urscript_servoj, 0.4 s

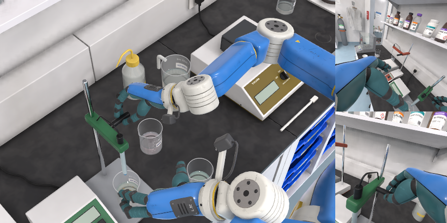R joints 78 36 -60 112 -150 82 -75, 596 86 289, 36 44 -82, 93 -18 31, 12, tips 15 35 125, 21 61 126, 4 63 126. L joints -29 102 90 144 94 -96 143, 363 270 464, 68 -41 -60, -44 -89 12, 96, tips 15 12 123, 21 -106 124, 4 -106 125. Torso joints 697. Camera 97 596 1192, 36 -51 -78, -82 -58 -1
servoj([1.3616, 0.6272, -1.0409, 1.9616, -2.6217, 1.4274, -1.3109]) # right
rq_move(224) # right
set_thumb([0.015, 0.035, 0.125]) # right
set_index([0.021, 0.061, 0.126]) # right
set_middle([0.004, 0.063, 0.126]) # right
servoj([-0.5079, 1.7825, 1.5706, 2.5192, 1.6392, -1.6764, 2.4894]) # left
rq_move(0) # left
set_thumb([0.015, 0.012, 0.123]) # left
set_index([0.021, -0.106, 0.124]) # left
set_middle([0.004, -0.106, 0.125]) # left
set_torso([0.697])

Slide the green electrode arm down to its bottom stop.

servoj([1.2976, 0.6166, -1.1033, 1.9655, -2.7136, 1.3883, -1.2696]) # right
rq_move(255) # right
set_thumb([0.019, 0.066, 0.110]) # right
set_index([0.019, 0.037, 0.115]) # right
set_middle([0.005, 0.049, 0.120]) # right
servoj([-0.5073, 1.7830, 1.5715, 2.5192, 1.6402, -1.6773, 2.4899]) # left
